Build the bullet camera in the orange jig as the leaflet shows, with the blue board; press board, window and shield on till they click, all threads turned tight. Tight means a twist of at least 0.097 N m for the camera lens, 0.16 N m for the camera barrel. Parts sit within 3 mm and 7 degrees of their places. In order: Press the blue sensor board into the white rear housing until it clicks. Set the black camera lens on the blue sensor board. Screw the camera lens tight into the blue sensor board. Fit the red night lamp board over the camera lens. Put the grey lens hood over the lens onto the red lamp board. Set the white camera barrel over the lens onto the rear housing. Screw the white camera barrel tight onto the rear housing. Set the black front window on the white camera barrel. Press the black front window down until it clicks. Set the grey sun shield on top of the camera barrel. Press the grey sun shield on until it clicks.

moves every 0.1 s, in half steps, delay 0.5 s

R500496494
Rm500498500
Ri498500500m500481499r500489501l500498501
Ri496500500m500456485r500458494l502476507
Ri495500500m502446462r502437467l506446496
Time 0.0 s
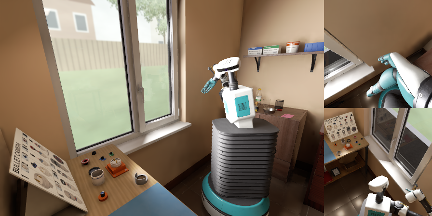C516 R596567619435572478504533594096t515488623i521606624m504606625r487607622l472604602e667555662

Rm502460457r503451448l507440468
Ri498500500m502484470l505463455
Rl501490466
Rm500499494l500500486
Rm500500496r500500498l500502495
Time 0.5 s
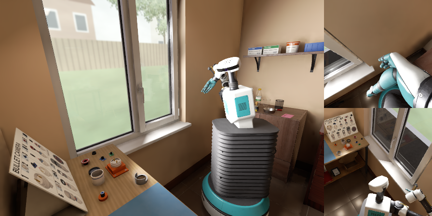C516 R596567619435572478504533594080t515488623i517606624m504560608r488561612l474575609e667555662

R499492496m500500497r500501496l500501497
R502484496e494494505
R503472494r500500498e493482507
R503462494501500501500r500500499e493468510
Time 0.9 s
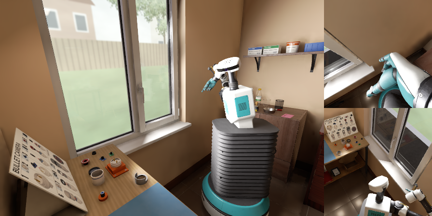C516 R596567619435572478504533594072t515488623i515605624m506544577r490540571l478538563e667555662

R502454493e500456506
R502446493e511444498
R500438494e526432489
R500440494e520436492
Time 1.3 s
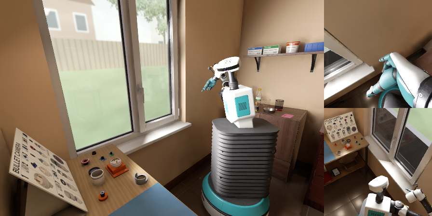C516 R596564619435572478504533594072t515488623i515606624m506544575r490540567l478539560e669552662

R499448493e504448502
R497454494e494456508
R496452496e503450503
R496452496e503452503
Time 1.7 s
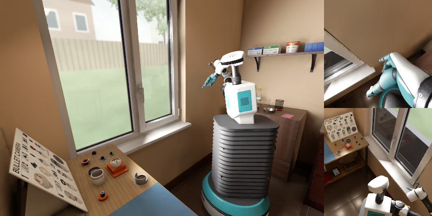C516 R596554619434572478504532595072t515488623i515606624m506544575r490540566l478539560e674539660

R497452494e503452503
R497452494e503452503
R497452494e504452502
R497456494500500500500e497458506
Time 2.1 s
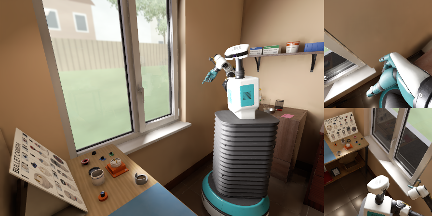C516 R596543619434572478504532595072t515488623i515606624m506544575r490540566l478539560e677526659

R497456494e497458506
R496456496e498456504
R496454496e500454503
R495452494e501452501
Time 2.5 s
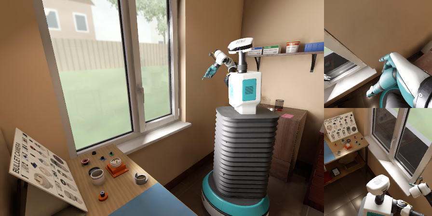C516 R597534619434572478504532595072t515488623i515606624m506544575r490540566l478539560e679513657

R495454494e498454504
R496454496e497456506
R496454496e497456506
R496456496e496458507
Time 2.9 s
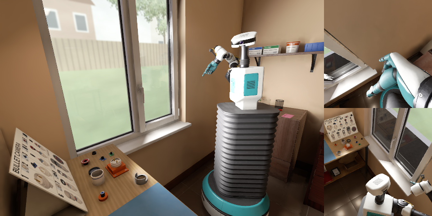C516 R596525619434572478504533594072t515488623i515606624m506544575r490540566l478539560e681502657

R495462494e487466512
R495472494499500499500e478480521
R496482496e481492518
R496492496e488502511
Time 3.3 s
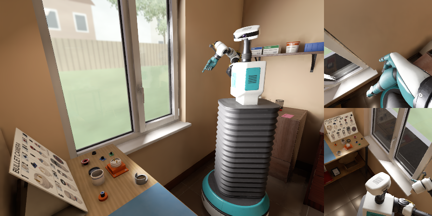C516 R596515619434572478504532595072t515488623i515606624m506544575r490540566l478539560e683490656

Re494508505
hold
hold
hold
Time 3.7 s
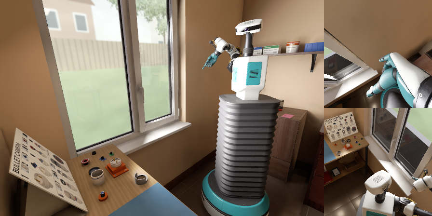C516 R596511619435572478504533594072t515488623i515606624m506544575r490540566l478539560e681483657

hold
B502502502
B507505508
B513510515
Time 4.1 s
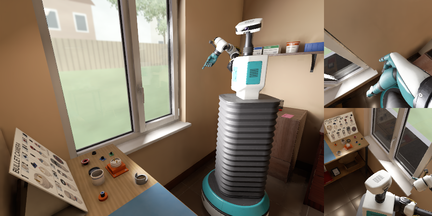C516 R596511619435572478504533594072t515488623i515606624m506544575r490540566l478539560e681483657

R489496491501500499500 B519515522
B525520530
B531524536
B535529541
R495494491 B540533547
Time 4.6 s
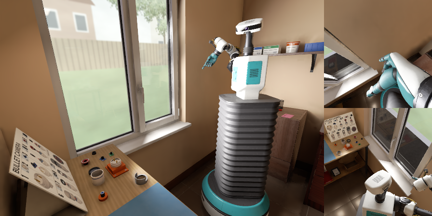C516 R594511617435572476502533594072t515488623i515606624m506544575r490540566l478539560e676483655

B544536552
B547539556
B548541559
B551543562
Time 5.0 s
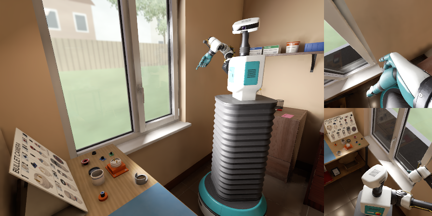C516 R574511603438573471494533594072t515488623i515606624m506544575r490540566l478539560e651482648

B553544564
B553545564
B552544563
B552544563
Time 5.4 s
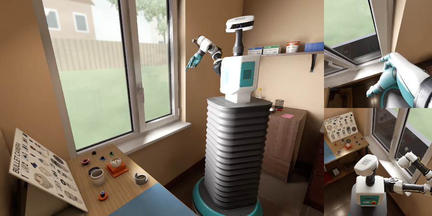C516 R544511575443573461479533592072t515488623i515606624m506544575r490540566l478539560e612482631

B550543561
B548541558
B545537553
B542534549
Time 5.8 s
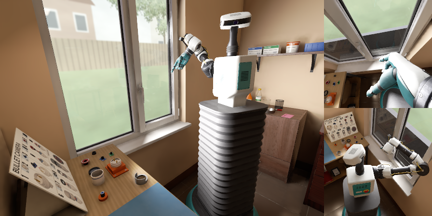C516 R516511536452573451461533586072t515488623i515606624m506544575r490540566l478539560e572482603

B537531545
B533527540
B528522533
B523518526
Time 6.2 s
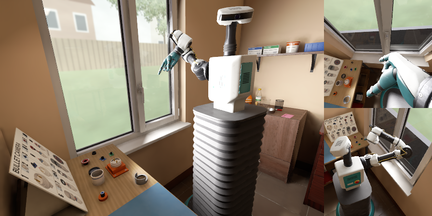C516 R496511494461573443446532578072t515488623i515606624m506544575r490540566l478539560e540483572

B517513520
B511508513
hold
hold
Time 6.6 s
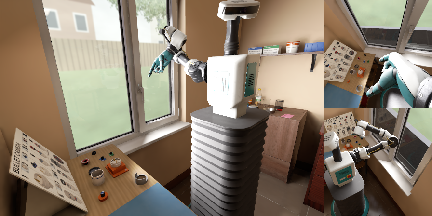C516 R487511462469573439437533570072t515488623i515606624m506544575r490540566l478539560e520483547

hold
hold
hold
hold
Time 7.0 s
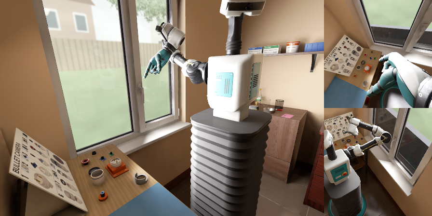C516 R485511448472573437433532567072t515488623i515606624m506544575r490540566l478539560e514484538

hold
hold
hold
hold
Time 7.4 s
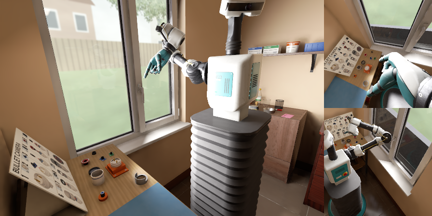C516 R485511450472572437433533567072t515488623i515606624m506544575r490540566l478539560e515483538

R502498493
R503498489500498497500
R503500483499496496500
R504502477497492494500
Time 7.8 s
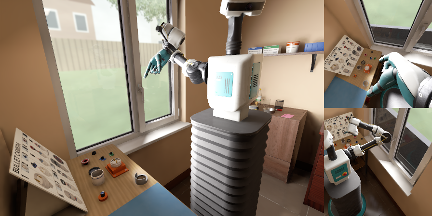C516 R485511450472573437433533567072t515488623i515606624m506544575r490540566l478539560e515483538

R504504472496490493500
R505504468495488489500
R508504465493484484500
R511506459492482483500
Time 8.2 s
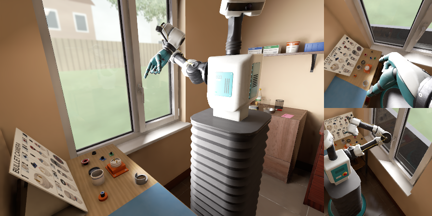C516 R486511449474573436433534566072t515488623i515606624m506544575r490540566l478539560e515483538

R510508455489480483500
R514506451489478480500
R516506447487476477500
R517504445485478476500
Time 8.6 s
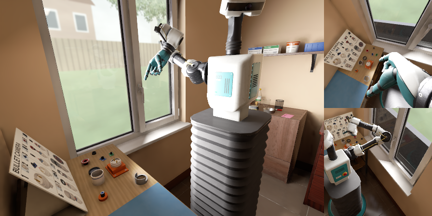C516 R487513444484572432430540560072t515488623i515606624m506544575r490540566l478539560e510485537

R517502443481476474500
R517500443478476471500
R519498441475474468500
R517496440474476467500
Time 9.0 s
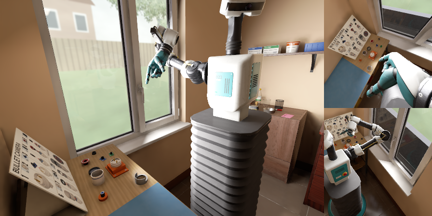C516 R490514436504567426429554545072t515488623i515606624m506544575r490540566l478539560e502490534

R516492441473476465500
R512488442470478462500
R506486445467482462500
R499486446464486459500
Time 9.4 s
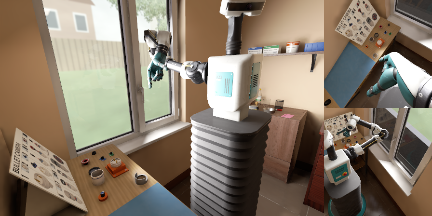C516 R494515425530553420436573524072t515488623i515606624m506544575r490540566l478539560e491501529

R490484449463488458500e479612460
R479486451462492456500e493602466
R469490455460498455500
R459498459462504454500
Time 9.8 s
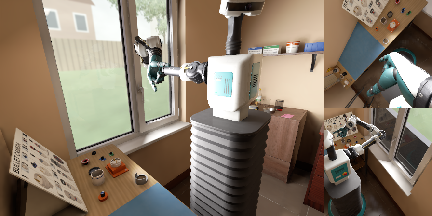C516 R498513413555520419458591494072t515488623i515606624m506544575r490540566l478539560e484515523

R447506464463508452500
R437518468462514451500
R427532475465520451500
R421550483469524450500
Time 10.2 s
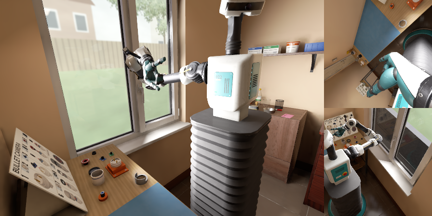C516 R494509404560479423489594466072t515488623i515606624m506544575r490540566l478539560e482537515

R417568490472528447500
R410586497475536441500
R392598511479544431500
R379588526484548425500
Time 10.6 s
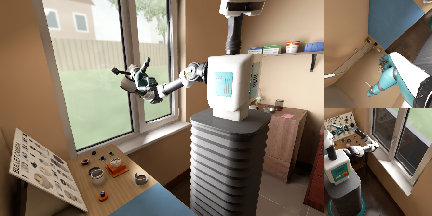C516 R480512399539441430516580442072t515488623i515606624m506544575r490540566l478539560e489559508

R381560537488544426500
R390540541492538428500
R398536541495534431500
R408542543496530432500
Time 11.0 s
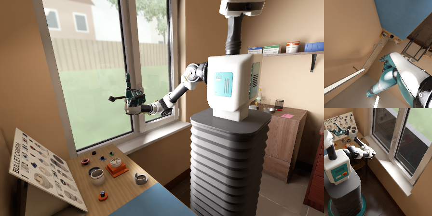C516 R457528399491421439529557423072t515488623i515606624m506544575r490540566l478539560e506577504

R421552541498528433500
R432560539499528432500
R445568535502526432500
R459576536503524434500
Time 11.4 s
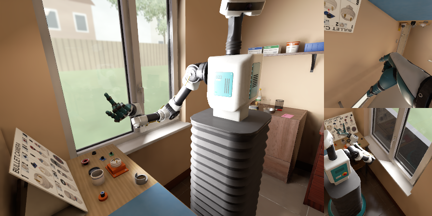C516 R434540408443433452529538412072t515488623i515606624m506544575r490540566l478539560e510578507

R474580533505522435500
R482582533506522434500
R495576530508518438500
R504566524507514444500
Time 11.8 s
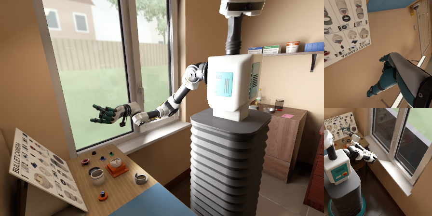C516 R417554418410470468525523406072t515488623i515606624m506544575r490540566l478539560e509574511

R507554519506510448500
R510542513504506455500
R511532509503504459500
R514524506503502462500
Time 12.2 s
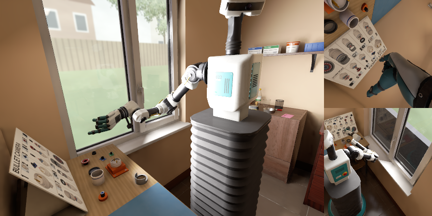C516 R411574426403516483520516403072t515488623i515606624m506544575r490540566l478539560e506570514

R517518503502502465500
R518514502502500470500
R518510502502500473500
R518508502502500473500
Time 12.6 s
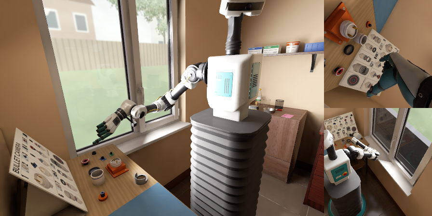C516 R413587430413549490519512403072t515488623i515606624m506544575r490540566l478539560e502565516

R520506501501498475500
R521502499501498477500
R520500501502498482500
R518500499503498483500
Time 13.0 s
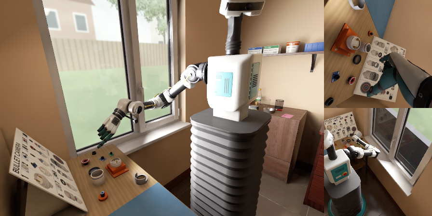C516 R416592431427568491520509403072t515488623i515606624m506544575r490540566l478539560e498561517

R516500499502498484500
R516500499500498489500
R513498499500498492500
R510496499500500492500
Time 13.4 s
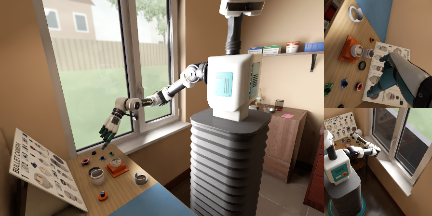C516 R421594432441581491523506403072t515488623i515606624m506544575r490540566l478539560e496557517

R504496499500500494500
hold
hold
hold
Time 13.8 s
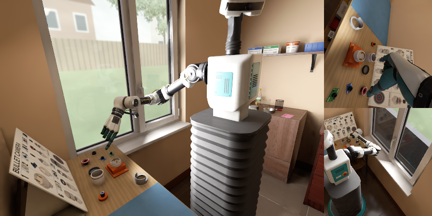C516 R425595432449586491525505403072t515488623i515606624m506544575r490540566l478539560e494555518

hold
R504496499
R506494497
hold
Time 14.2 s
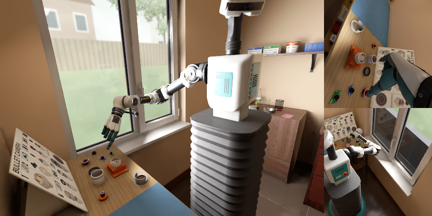C516 R425595432451587491525504403072t515488623i515606624m506544575r490540566l478539560e494555517

hold
hold
hold
hold
hold
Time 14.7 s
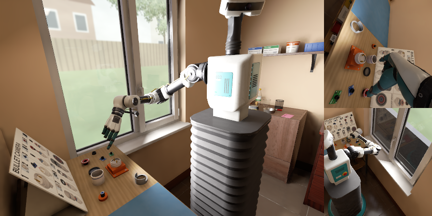C516 R425594432451587491525504403072t515488623i515606624m506544575r490540566l478539560e494555518

R494506505t500511502i500489502
R485518514500502500500
R472534526501506501500t500507501
R461548534501510501500t500503500i500497500
R455554540500512503500
R456554541500512503500i500498500
R466544534500510503500t500513501i500486501m500500498r500500498l501500498
R477528522t500504500i500496500m500500499r500500499l501500499
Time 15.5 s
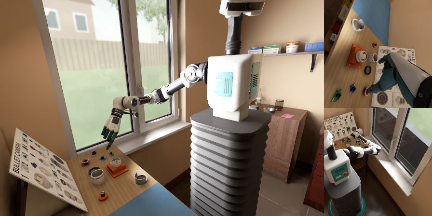C516 R421600436451587493522505403056t515498625i515594626m506544575r490540566l478539560e495556518

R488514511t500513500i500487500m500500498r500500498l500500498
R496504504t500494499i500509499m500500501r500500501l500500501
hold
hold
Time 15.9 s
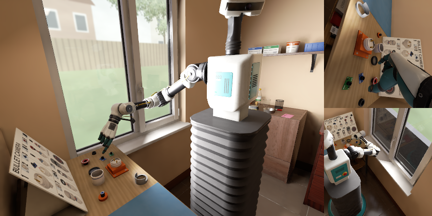C516 R413611444449586496515504401044t515505626i515585627m506544573r490540565l479539559e496560515

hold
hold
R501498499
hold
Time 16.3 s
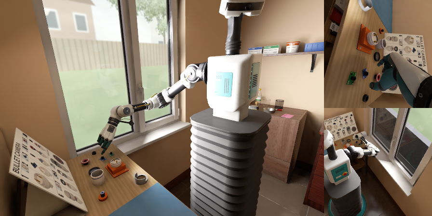C516 R411612445449586496515504401048t515504625i515590626m506544574r490540566l479539559e496561514

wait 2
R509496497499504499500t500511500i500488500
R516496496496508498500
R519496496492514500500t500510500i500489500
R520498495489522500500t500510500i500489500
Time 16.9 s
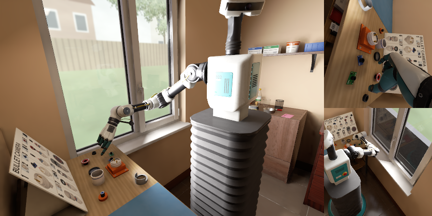C516 R411612445449586496515504401053t515501625i515593626m506544574r490540566l479539560e496562514

R521498494484526498500t500509500i500495500
R523498492482528498500t500503500i500495500
R521498494482530498500t500502500
R523498492482530498500t500502499i500495499
R523496492482530498500t501512498i501487498m500500498r500500498l500500498
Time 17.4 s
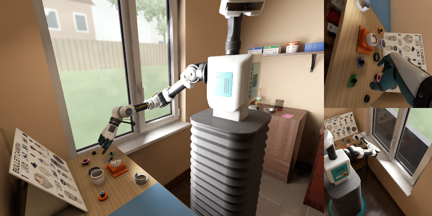C516 R414612445449586497507500400035t515512625i515580626m506544574r490540566l479539560e499561518

R524498494482530498500t500501500i499500500m500499500r499500500l501500500
R523498492482528498500m500500501r500500501l500500501
R521498494484524498500r500500501l500500501
R519496493489518500500i500502500
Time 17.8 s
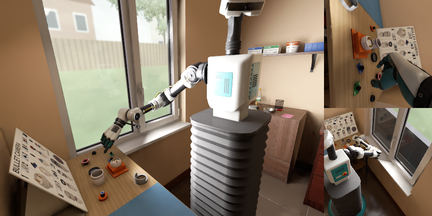C516 R418612444450587496483486402025t515519625i515573625m506544574r490540566l479539560e504562521

R517498495492512500500
R514498495
R510498496500502500500
hold
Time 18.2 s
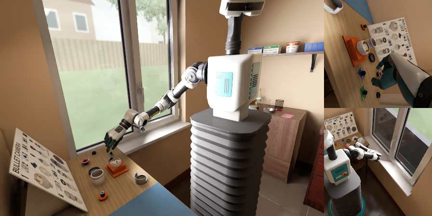C516 R423612442451587495464475410022t515521624i515573625m506544574r490540566l479539560e511567522

hold
hold
hold
hold
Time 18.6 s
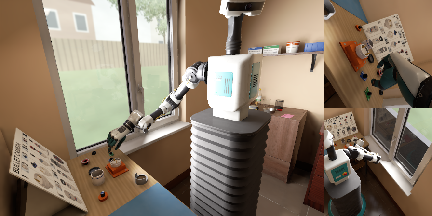C516 R426612442451587494459471413023t515520624i515573625m506544575r490540566l479539560e515569522

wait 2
R496502498500502494500t500504500i500497500
R490508498500502489500t501513498i501489498m500500498r500500498l500500498
R486512497502500479500t500506499i500495499m500500499r500500499l500500499
R483514497504500472500t499498500i499501500m500500501r500500501l501500500
R482514495504500466500i499505501m500500501r500500501
R485518495504500463500l500500501
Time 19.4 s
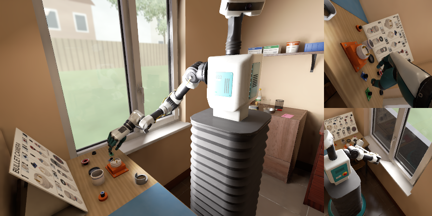C516 R425613442453588495458473414020t515522624i515571625m506544574r490540566l479539560e514569521

R487518495504500463500
R490518498504500463500
R493514498504500472500
R497512497502500479500
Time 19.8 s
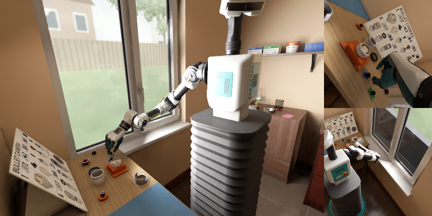C516 R422616442469595497454482413017t515524624i515569625m506544574r490540566l479539559e508569517

R500512497502500487500
R501514499502500493500
R503512500
R503506500
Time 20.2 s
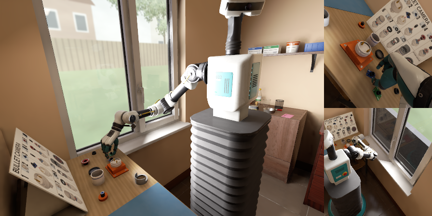C516 R421621441493600499451496413019t515523624i515570625m506544574r490540566l478539560e501571508

hold
hold
R501498499
hold
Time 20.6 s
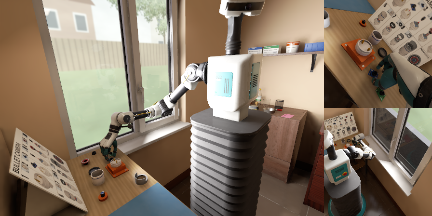C516 R421624441500600500451500413019t515523624i515570625m506544574r490540566l478539560e500573504

hold
hold
hold
Rt500505500i500496500
hold
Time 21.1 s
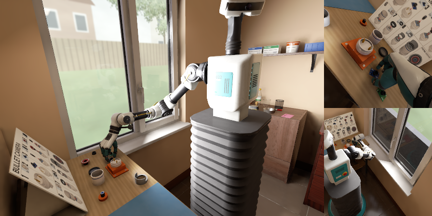C516 R421625441500600500451500413019t515523624i515570625m506544574r490540566l478539560e500573504

Rt500505500i500496500
Rt500504500i500496500
Rt500504500i500496500
Ri500496500
Rt500504500i500495500
Rt500504500i500495500
Rt500504500i500495500
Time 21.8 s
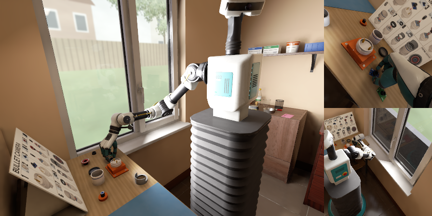C516 R421625441500600500451500413011t515529624i515566625m506544574r490540566l478539560e500573504

Rt501503499i501496499
Rt501508497i502491497m500500498r500500498l501500498
Rt501513495i502487494m500500497r500500497
R501492499t501514495m500500497r500500497l501500497
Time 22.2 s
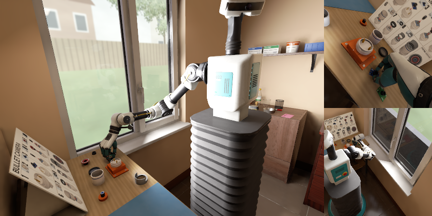C516 R421625441500600500451500413005t515532624i515561626m506544574r490540566l478539560e500573504

R501482499t501514496i502487496m500500497r500500497
R506464495500504500500t501509498i501492498m500500497r500500497l501500497
R512444486500514500500t501505499i501495499m500500497r500500497
R521428469499522501500m500500497r500500497l500500498
